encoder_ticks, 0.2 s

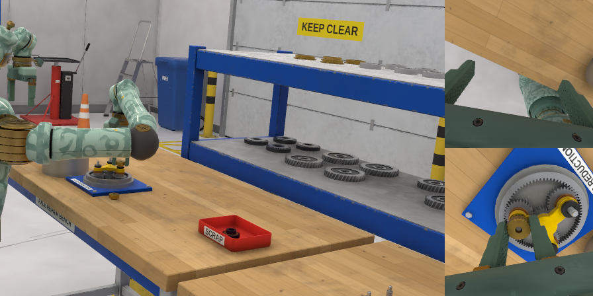R joints 107 40 -71 104 -137 138 150, 521 -186 84, 0 0 -100, -68 73 0, 28. L joints 147 56 -107 94 164 -135 88, 510 338 198, 0 1 -100, 0 -100 -1, 110. Torso joints 176. Base. Camera -782 -1636 537, 76 62 -19, 64 -76 9
3262,2506,1235,3234,485,3616,3749,28,3725,2682,834,3114,3914,511,3054,110,176,0,0,2048

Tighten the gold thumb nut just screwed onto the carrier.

3260,2507,1234,3236,485,3614,3745,38,3725,2681,834,3114,3914,511,3054,110,176,0,0,2048
